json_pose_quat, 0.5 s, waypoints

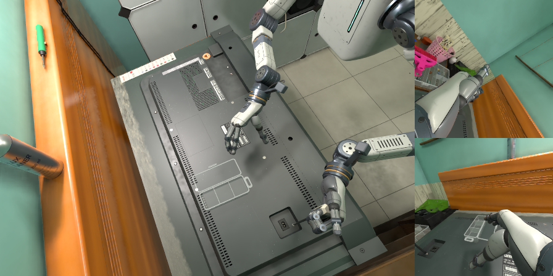R 483 190 178, 18 73 -66, 97 -3 23, 96, tips 15 -12 123, 21 106 124, 4 106 125, -13 107 122, -28 104 102. L 482 449 306, 99 -4 10, -4 -100 2, 0, tips 67 -95 79, 22 -48 73, 5 -47 74, -12 -45 74, -29 -48 75. Camera 620 459 917, -3 -43 -90, -92 37 -15
{"right": {"position": [0.483, 0.190, 0.178], "rotation": [0.202, -0.621, -0.666, -0.361], "gripper": 0.096, "thumb": [0.015, -0.012, 0.123], "index": [0.021, 0.106, 0.124], "middle": [0.004, 0.106, 0.125], "ring": [-0.013, 0.107, 0.122], "little": [-0.028, 0.104, 0.102]}, "left": {"position": [0.482, 0.449, 0.306], "rotation": [0.021, 0.670, -0.007, 0.742], "gripper": 0.000, "thumb": [0.067, -0.095, 0.079], "index": [0.022, -0.048, 0.073], "middle": [0.005, -0.047, 0.074], "ring": [-0.012, -0.045, 0.074], "little": [-0.029, -0.048, 0.075]}}

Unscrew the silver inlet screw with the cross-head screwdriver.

{"right": {"position": [0.484, 0.190, 0.178]}, "left": {"position": [0.477, 0.471, 0.301], "rotation": [-0.291, 0.610, 0.269, 0.686], "thumb": [0.064, -0.096, 0.080], "index": [0.022, -0.048, 0.069], "middle": [0.005, -0.046, 0.069], "ring": [-0.012, -0.044, 0.070], "little": [-0.029, -0.046, 0.073]}}
